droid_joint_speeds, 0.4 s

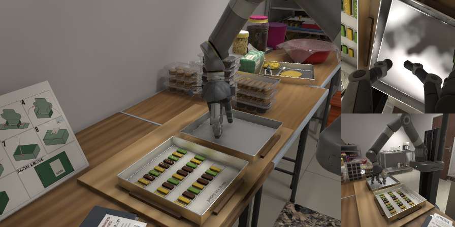R joints -24 41 -30 106 15 68 17, 523 47 59, -25 17 -95, 45 -85 -26, 26, tips 0 -26 176, 30 126 155, 0 24 178, -30 125 157. Torso joints 666. Camera -60 897 608, 63 -65 -43, -72 -69 -1

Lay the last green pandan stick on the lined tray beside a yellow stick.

[-0.11, -0.05, -0.03, 0.05, 0.03, 0.01, 0.07, 0.83, 0.000, 0.000, 0.000, 0.000, 0.000, 0.000, 0.000, 0.000, 0.000, 0.000, 0.000, 0.000, 0.000]
